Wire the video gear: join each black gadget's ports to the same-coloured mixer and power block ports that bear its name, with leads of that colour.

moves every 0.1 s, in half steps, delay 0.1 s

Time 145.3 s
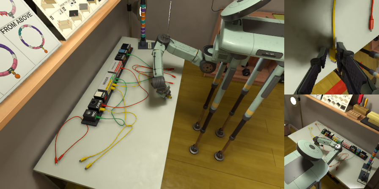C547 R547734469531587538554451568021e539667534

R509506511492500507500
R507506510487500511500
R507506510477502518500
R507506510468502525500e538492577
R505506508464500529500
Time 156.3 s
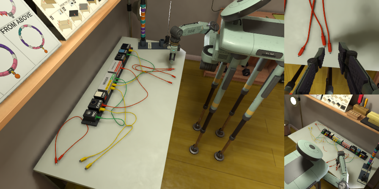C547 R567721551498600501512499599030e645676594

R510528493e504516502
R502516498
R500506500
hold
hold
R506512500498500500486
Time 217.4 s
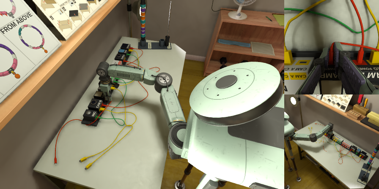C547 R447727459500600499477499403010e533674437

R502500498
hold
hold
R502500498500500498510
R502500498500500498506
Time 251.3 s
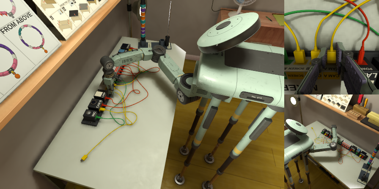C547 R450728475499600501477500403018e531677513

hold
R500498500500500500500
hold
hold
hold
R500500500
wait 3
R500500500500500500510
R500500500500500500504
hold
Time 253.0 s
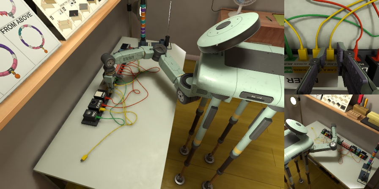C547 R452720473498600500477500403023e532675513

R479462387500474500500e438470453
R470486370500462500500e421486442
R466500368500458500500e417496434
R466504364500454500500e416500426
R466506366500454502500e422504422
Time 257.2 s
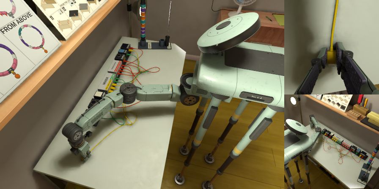C547 R424737360500600500585500448018e483684427

R515464511
R528432522500502502500
R540410527500504500500
R547392533500508498500e511442545
R555384538500512498500e516436549
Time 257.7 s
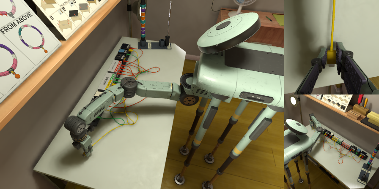C547 R429725364498600500584501447018e484677435

R568398547502516498500e521444563
R581420558502520498500e524456578
R596454569500522498500e528470600
R602490576500522498500e530488610
R599516589500522496500e537502620
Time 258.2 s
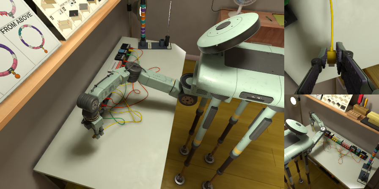C547 R448702377498600500576502435018e490664454

R586524600500522496500e545508617
R567520613500522496500e555512616
R548512625500524498500e565514613
R530506634500524498500e575514609
R518502635500522498500e578516596
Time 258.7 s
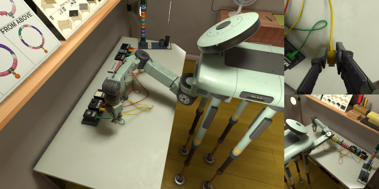C547 R468706404498600500561501421018e503666485

R514500635502522498500e595492589
R513500637502522498500e602482578
R513500637502522498500e600496571
R513500637500522498500e595514565
R512500635500522500500e596506553
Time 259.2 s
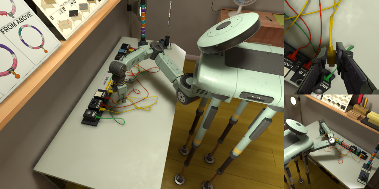C547 R472707439499600500544501410018e527666508

R512498633500522500500e599486539
R512498635502524500500e595490531
R511500638502524500500e582502526
R510502636502522500500e570514523
R512500635500522500500e564512517
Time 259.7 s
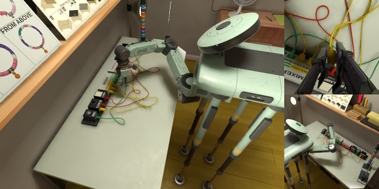C547 R475706474499600500525500403018e552667518

R514500633500522500500e563490507
R512500635502522500500e554478500
R510496634502522500500e536486499
R509494638502522502500e524500502
R506488634502522502500e510502501
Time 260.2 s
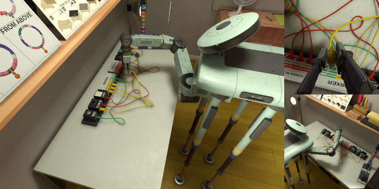C547 R479706509500600499505499400018e566666520

R506482634502522500500e496496498
R502476632502522500500e478496498
R498480631502520500500e464498497
R494506625502518500500e458506497
R491540615502516500500e456520499
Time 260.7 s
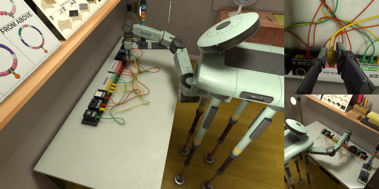C547 R480702544499600499486499401018e564666520

R487576589504512500500e466538505
R485596565e478548506
R488594551502502502500
R491578545
R496550532502500500500
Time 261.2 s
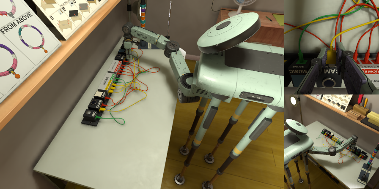C547 R478720567499600500477499403018e555675521

R498532524
R499514512
hold
R500500500
hold
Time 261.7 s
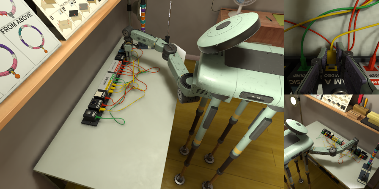C547 R478727572500600500477500403018e552680522

hold
R494500500500500502500
R490500503
R488502503
R488502503
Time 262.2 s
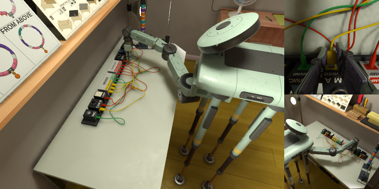C547 R477727572499600500477500403018e551680521

R490500503
R490498503
R488498503
R484500503
R482500503
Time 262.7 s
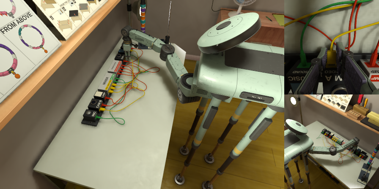C547 R476727573500600500476500403018e548680521

R478500504
R474500506
R498502500500500500500
R498502498502500504500
hold
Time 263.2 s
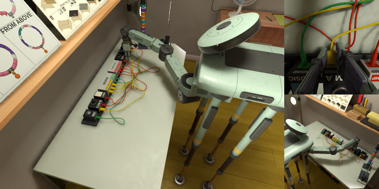C547 R475727573501600499476500403018e546680520

hold
hold
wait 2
R502498498500498500500
R506498496500498496500
R506500496500498494500
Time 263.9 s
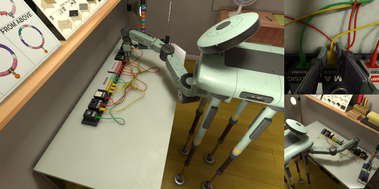C547 R476727572501600500477500403018e548680521

R498502498
hold
hold
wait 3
R502500500
R504500500
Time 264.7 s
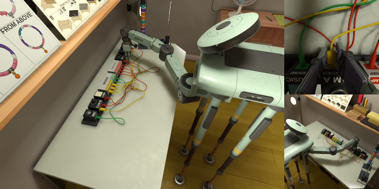C547 R476728572503600500478500403018e547680520

hold
hold
hold
R498500500
R498500502500502498500
R496500502
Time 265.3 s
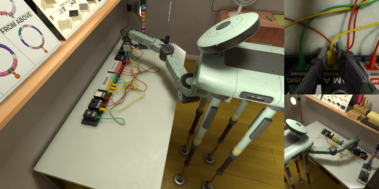C547 R476728572503600500478500403018e547680520

R492500503500500498500
R490500503
R490500503
R486500503
R482502503
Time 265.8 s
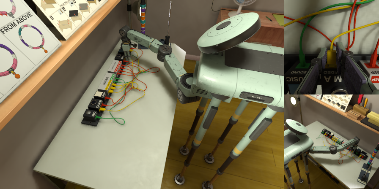C547 R475727573505600499477500403018e543680519

R478502504
R474502506
R478496504
R478498504
R476498504
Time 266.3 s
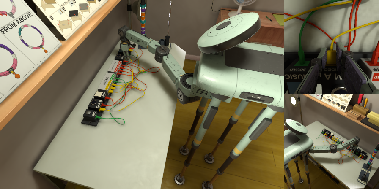C547 R473728573506600499477500403018e538680517

R472498506
R498502500500500500500
hold
hold
hold
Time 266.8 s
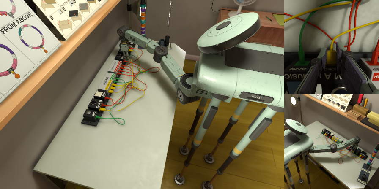C547 R473728573508600498477500403018e536680516

hold
hold
R500502500
R502502500
R502502500500500500500
hold
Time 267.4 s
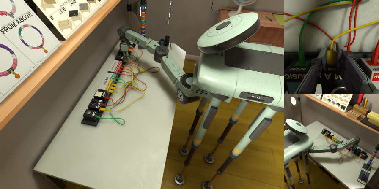C547 R473728573507600498477500403018e537680517

hold
R500502500
R498502500500500498510
R496502500500500498504
hold
hold
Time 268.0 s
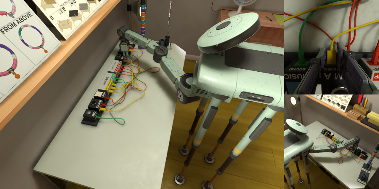C547 R473728573508600498477500403023e536681516

R500496500
R504478500
R508454499
R520422496500500502500
R530402494500500504517
R537394491503500508500e559446508
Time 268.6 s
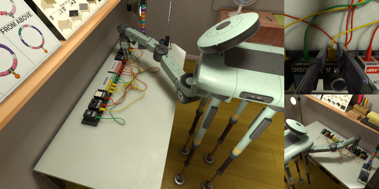C547 R475719573508600498477500403023e537676516

R539404489503500512500e567450511
R535424491501500510500e553462508
R524450494e528476500
R508478497500500502500
R502494500
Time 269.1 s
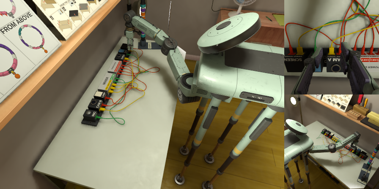C547 R483697571500600500477500403040e550666518

hold
hold
hold
hold
hold
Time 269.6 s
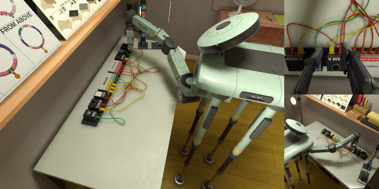C547 R484696571500600500477500403040e550665517

hold
hold
hold
hold
hold
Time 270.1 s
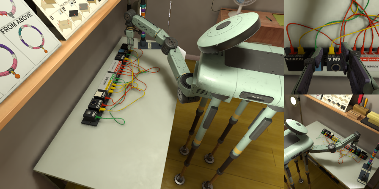C547 R483697571500600500477500403040e550665518

done
